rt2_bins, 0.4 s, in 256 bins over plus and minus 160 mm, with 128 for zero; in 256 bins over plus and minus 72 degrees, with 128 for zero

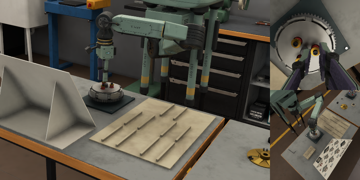R 614 -73 102, 0 0 -100, -59 -81 0, 16. Base. Camera 1826 771 655, -80 -45 -38, -51 86 5

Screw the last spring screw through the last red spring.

0 127 128 128 128 128 217 221 128 128 128
